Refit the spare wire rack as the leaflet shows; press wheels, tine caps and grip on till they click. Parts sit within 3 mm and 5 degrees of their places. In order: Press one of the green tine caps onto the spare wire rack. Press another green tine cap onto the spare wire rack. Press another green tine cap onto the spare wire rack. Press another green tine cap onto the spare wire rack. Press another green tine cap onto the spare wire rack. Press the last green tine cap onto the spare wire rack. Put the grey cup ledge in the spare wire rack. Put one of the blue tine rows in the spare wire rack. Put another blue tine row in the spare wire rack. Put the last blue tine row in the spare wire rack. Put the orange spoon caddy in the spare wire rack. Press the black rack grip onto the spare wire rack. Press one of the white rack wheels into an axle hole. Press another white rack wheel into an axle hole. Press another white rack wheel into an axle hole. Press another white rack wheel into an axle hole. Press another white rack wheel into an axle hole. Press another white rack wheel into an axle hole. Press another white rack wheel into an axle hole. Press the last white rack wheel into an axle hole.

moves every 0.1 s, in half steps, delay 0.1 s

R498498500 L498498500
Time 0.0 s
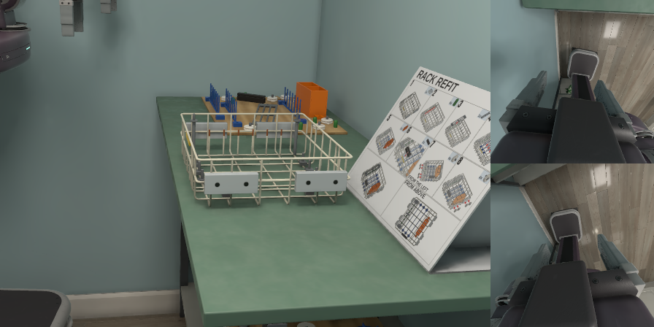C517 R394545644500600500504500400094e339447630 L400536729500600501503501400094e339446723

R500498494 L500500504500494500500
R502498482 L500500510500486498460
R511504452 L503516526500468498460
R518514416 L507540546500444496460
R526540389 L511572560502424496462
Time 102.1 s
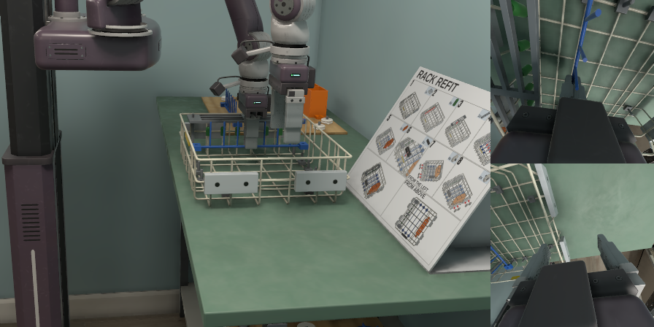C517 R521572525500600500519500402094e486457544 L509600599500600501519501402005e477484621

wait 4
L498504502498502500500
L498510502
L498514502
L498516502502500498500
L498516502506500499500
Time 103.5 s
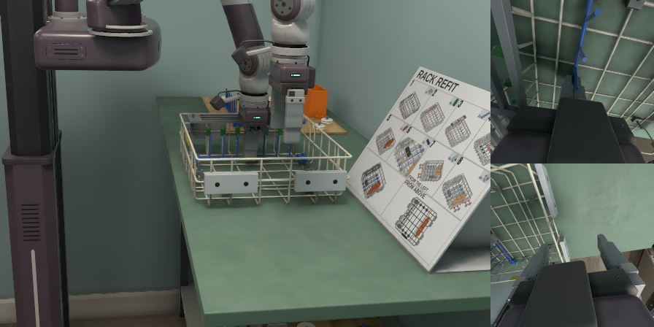C517 R521572525500600500519500402094e486457544 L509608599499600507518507402005e478492619

hold
L498500502
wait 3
L498500502502500500512
hold
hold
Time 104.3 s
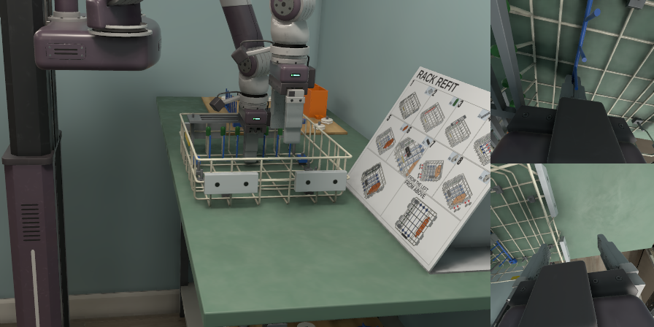C517 R521572525500600500519500402094e486457544 L509608598499600507518507402007e478493618

hold
hold
hold
R491498494 L498486502
R479498480 L498468502
R456498452 L498430502
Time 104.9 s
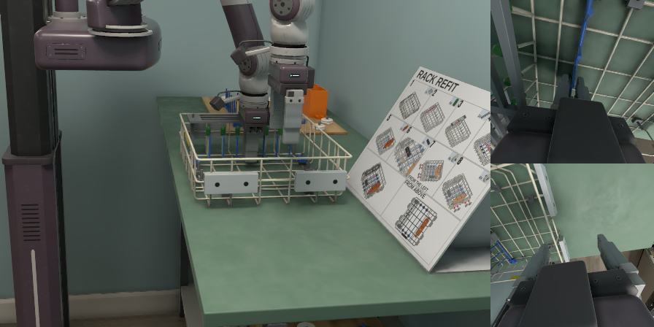C517 R520572524500600500519500402094e486457544 L509606598499600507518507402017e478492618

R434498425 L498398502
R421496409 L497384508500498500500
R421496407 L494394523500492500503
R439496428 L492426557500480502500
R461498457 L488462593500466502500
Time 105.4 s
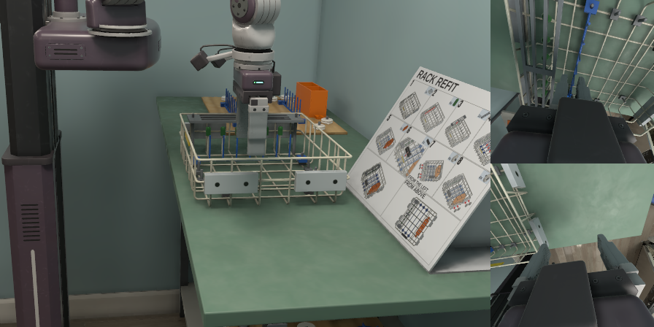C517 R503572503501600501519501402094e477457533 L508581601500600506522506403020e473472623

R481498482 L487488622498456500500
R493498495 L484496635498450500500
L482498639500448500500
L480498639500448500500
L480500639500446498500
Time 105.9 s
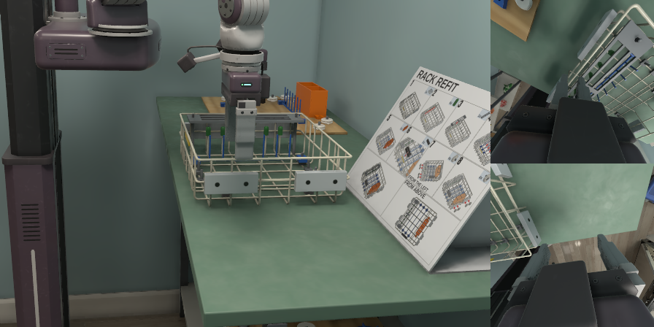C517 R500572499500600500519500402094e474457529 L504579634498600503559504420020e473461642

L482500639502446498500
L482500639502448498500
L482500639500448498500
L481498641500448498500
L481498641502448498500
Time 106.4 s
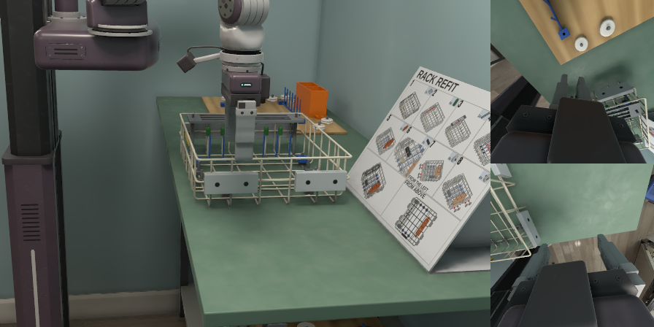C517 R500573499500600500519500402094e474457529 L500579669498600500590502456020e473458665

L482500639502448498500
L482500639502446498500
L482502637504448499500
L483510629504452499500
L486536601504464499500
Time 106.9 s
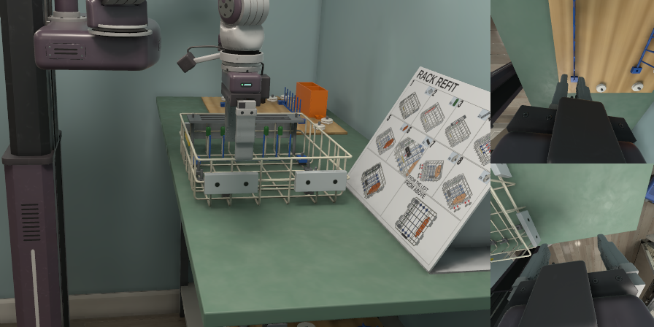C517 R500573499500600500519500402094e474457529 L495579705500600500600500501020e469459689

L490558567502476498500
L494552533502488500500
L498532514
L497514504
L496504501502498498500
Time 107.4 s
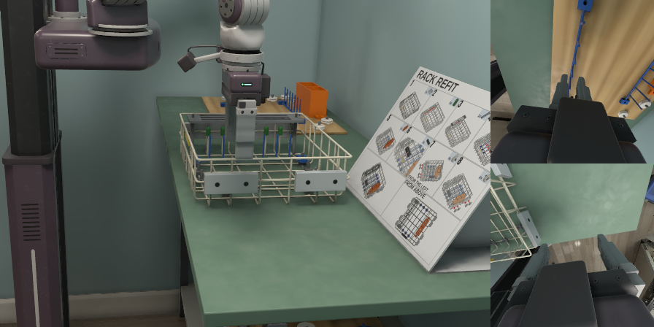C517 R500572499500600500519500402094e474457529 L494590717500600500599500516020e471469700

hold
hold
hold
hold
hold
L500512498
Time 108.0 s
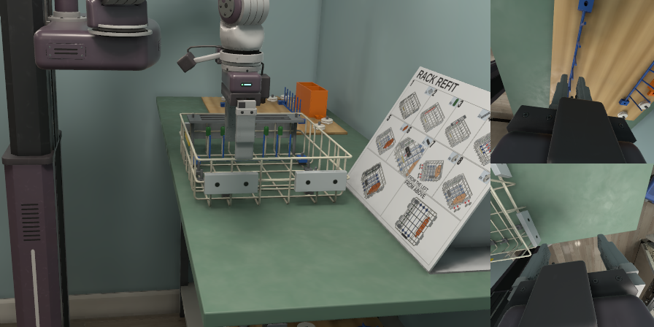C517 R500572499500600500519500402094e474457529 L494590717500600501599500517020e471469700

L502530498
L500556500500500502500
L500576502
L498574502
L498556500
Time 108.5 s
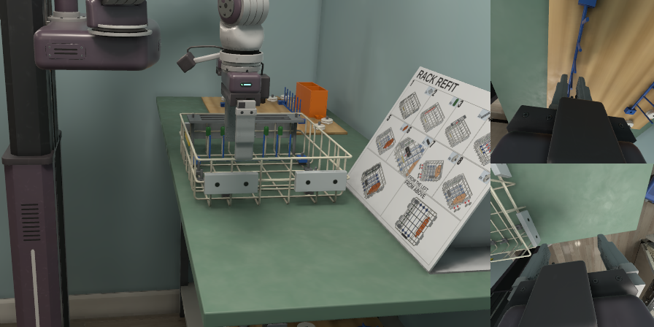C517 R500572499500600500519500402094e474457529 L494601717499600501598501517020e475479702

L496528499
L498508500
hold
hold
L498500502500500500480
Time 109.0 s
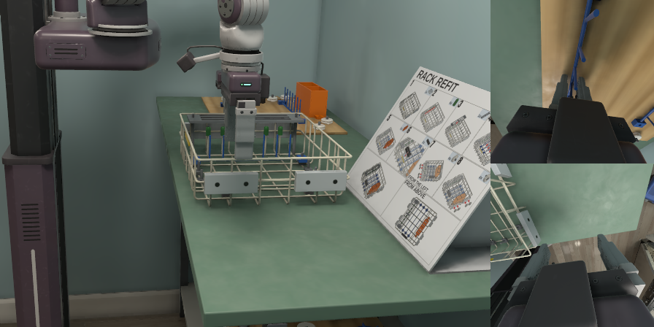C517 R500572499500600500519500402094e474457529 L494609717499600501598501517020e477486704

hold
hold
L498498500
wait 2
L498486498500502498500
L500470488500504498500
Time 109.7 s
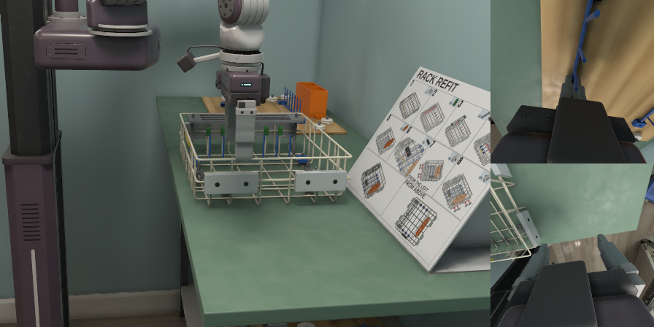C517 R500572499500600500519500402094e474457529 L494609717499600501598501517005e477486704

L503434458498514500500
L506400422498526502500
L511380392500536502500
L513382370498544502500
R498498500 L512414362498546502500
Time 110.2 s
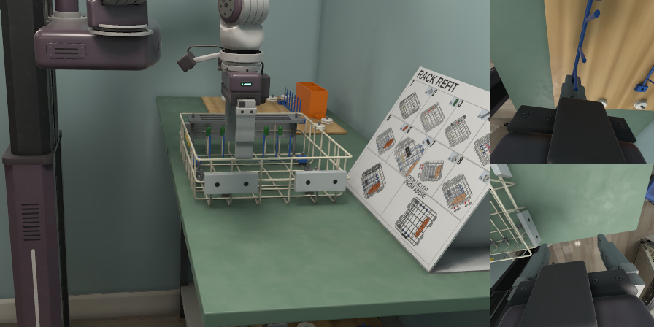C517 R500572499500600500519500402094e474457529 L496590702500600502600500500005e474467690

L514452364496546501500
L515480367496546501500
L516492365496548501500
L514498362498548500500
L512498362496546499500
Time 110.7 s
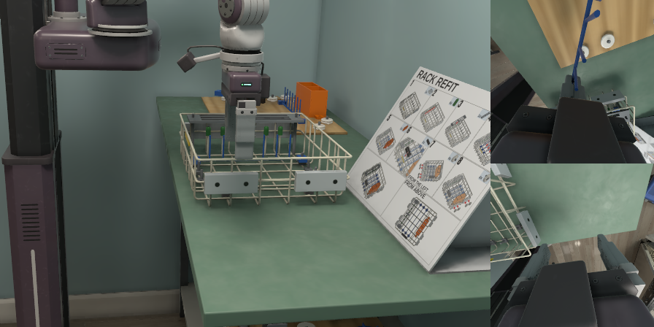C517 R500572499500600500519500402094e474457529 L501577666500600502591501459005e472456665

L512498362496546501500
L514498364496546501500
L516498365496548499500
L514500362496548499500
L514500362498546500500
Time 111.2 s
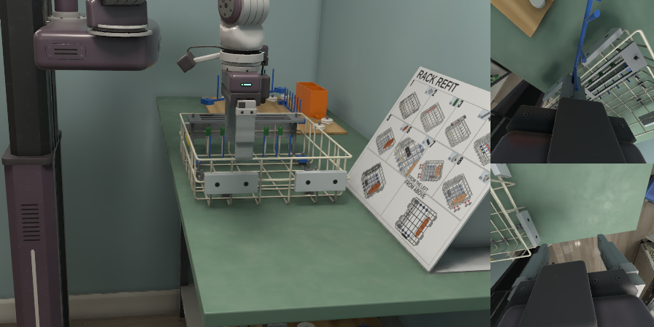C517 R500572499500600500519500402094e474457529 L506577630500600502566501425005e473460643

L514500362498546500500
L514512364496546499500
L513530370496544499500
L510558396498536500500
L507582426498526500500
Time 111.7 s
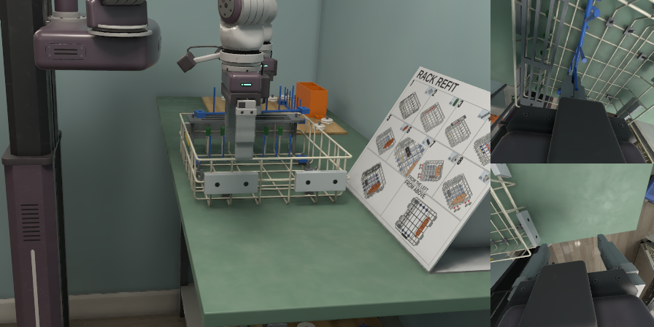C517 R500572499500600500519500402094e474457529 L510580595500600502530502405005e473471623

L503586460496514499500
L500576486
L500546500
L498518502
L498502502
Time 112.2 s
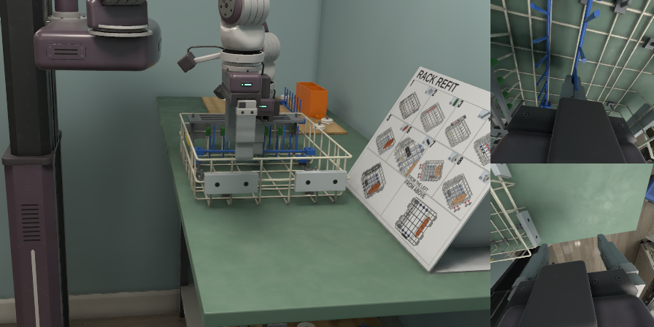C517 R500572499500600500519500402094e474457529 L511599585500600501518501402005e476490615

hold
hold
hold
hold
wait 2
L498504502500500498500
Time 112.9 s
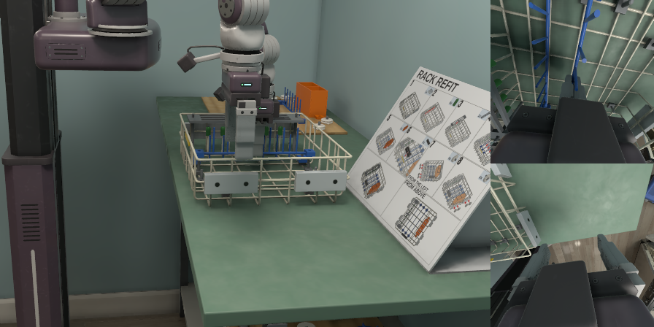C517 R500572499500600500519500402094e474457529 L511600585500600500518500402005e476490615

L498510502
L498516502500502498500
L498516502
L497518504
L495520503
